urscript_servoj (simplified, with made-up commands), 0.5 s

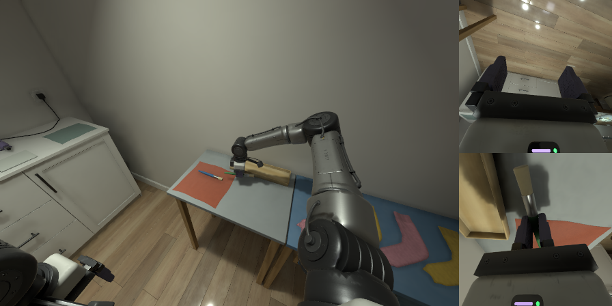R joints 27 101 -56 98 97 -61 -11, 319 -646 859, -1 0 -100, -17 99 0, 15. L joints 100 12 -83 99 101 -97 88, 447 -37 1079, 0 0 -100, 0 100 0, 94. Torso joints 443. Base. Camera 187 -82 1445, 25 -75 -61, -95 -32 0
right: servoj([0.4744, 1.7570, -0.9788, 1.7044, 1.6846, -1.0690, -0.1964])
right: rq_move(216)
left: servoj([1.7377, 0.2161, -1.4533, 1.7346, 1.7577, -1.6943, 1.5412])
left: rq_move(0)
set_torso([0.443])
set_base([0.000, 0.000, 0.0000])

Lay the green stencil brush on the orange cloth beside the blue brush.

right: servoj([0.7080, 1.2728, -0.7539, 1.2256, 1.3638, -1.4747, -0.0212])
right: rq_move(232)
set_base([0.000, 0.000, -0.0002])
